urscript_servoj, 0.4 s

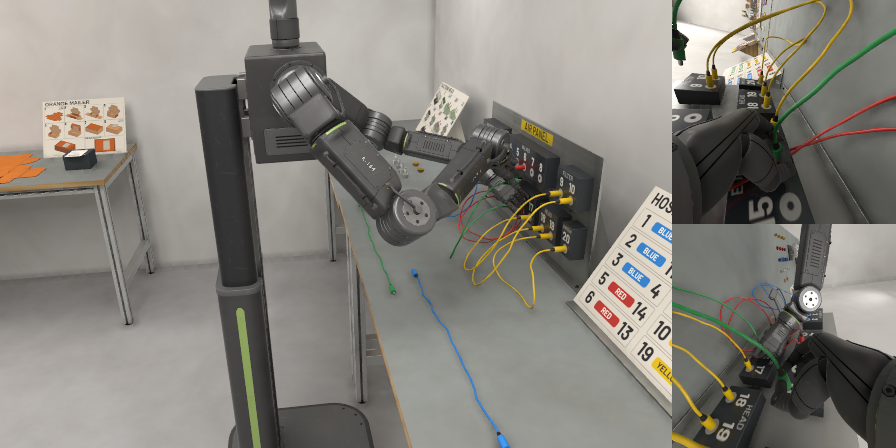R joints 34 24 -36 100 50 -59 -62, 573 -45 221, 64 4 -77, 0 100 6, 3, tips 13 27 90, 16 48 92, 6 37 55, -8 35 48, -18 35 44. L joints 44 21 -54 60 78 -33 -90, 649 82 87, 62 -2 -78, -4 100 -6, 0, tips 15 -33 89, 17 -40 91, 6 -38 52, -9 -36 47, -18 -35 42. Torso joints 880. Base. Camera 29 -1338 687, 8 92 -38, 99 -10 -5
servoj([0.5954, 0.4120, -0.6315, 1.7538, 0.8773, -1.0324, -1.0852]) # right
rq_move(245) # right
set_thumb([0.013, 0.027, 0.090]) # right
set_index([0.016, 0.048, 0.092]) # right
set_middle([0.006, 0.037, 0.055]) # right
set_ring([-0.008, 0.035, 0.048]) # right
set_little([-0.018, 0.035, 0.044]) # right
servoj([0.7728, 0.3747, -0.9408, 1.0549, 1.3696, -0.5829, -1.5717]) # left
rq_move(255) # left
set_thumb([0.015, -0.033, 0.089]) # left
set_index([0.017, -0.040, 0.091]) # left
set_middle([0.006, -0.038, 0.052]) # left
set_ring([-0.009, -0.036, 0.047]) # left
set_little([-0.018, -0.035, 0.042]) # left
set_torso([0.880])
set_base([0.000, 0.000, 0.0000])

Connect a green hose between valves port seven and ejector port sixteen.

servoj([0.5951, 0.4119, -0.6315, 1.7513, 0.8785, -1.0311, -1.0871]) # right
rq_move(255) # right
set_thumb([0.015, 0.031, 0.089]) # right
set_index([0.016, 0.043, 0.090]) # right
servoj([0.7781, 0.3792, -0.9450, 1.0695, 1.3518, -0.5932, -1.5291]) # left
set_thumb([0.018, -0.053, 0.077]) # left
set_index([0.021, -0.024, 0.076]) # left
set_middle([0.006, -0.037, 0.053]) # left
set_ring([-0.008, -0.036, 0.047]) # left
set_little([-0.018, -0.036, 0.042]) # left
set_base([0.000, 0.000, -0.0002])
